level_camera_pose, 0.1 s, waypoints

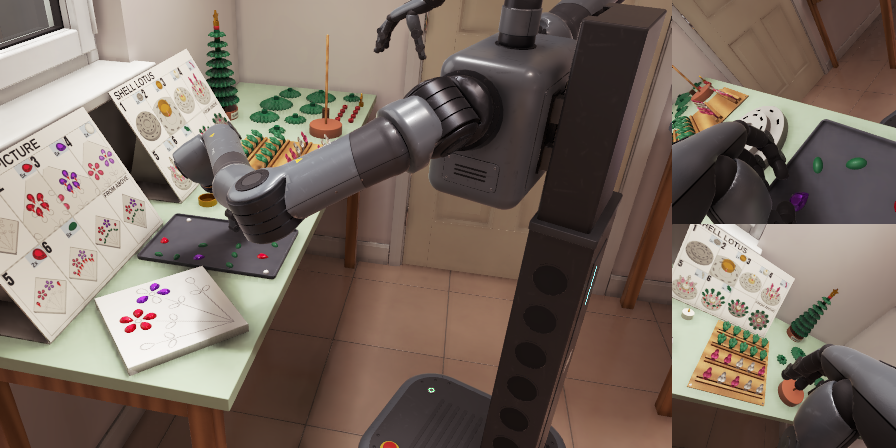R 170 359 1471, 0 100 -1, -83 0 55, 96, tips 17 -13 122, 29 106 123, 6 107 125, -18 107 121. L -176 671 1132, 7 100 -3, -56 1 -83, 11, tips 17 -27 107, 26 -65 109, 6 -44 75, -13 -40 66. Camera 1455, 1 50 86, 100 -3 0
R542590618500600499417500555096t500500500i500500500m500500500r500500500 L456668533507600497444501417011t500500500i500500500m500500500r500500500

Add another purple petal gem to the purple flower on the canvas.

R542590618500600500417500555096 L456672533507600496445501416011t500501500r500501499
